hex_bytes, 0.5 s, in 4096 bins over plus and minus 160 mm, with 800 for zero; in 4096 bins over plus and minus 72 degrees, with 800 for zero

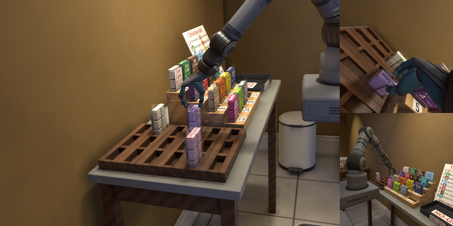R 42 350 1101, 1 100 0, -93 1 37, 33, tips 13 16 105, 18 62 105, 3 62 105. Base. Camera 1259, -3 32 95, 100 10 0

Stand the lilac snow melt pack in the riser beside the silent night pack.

8058058F2800800800954800800800800800800800800800800800800
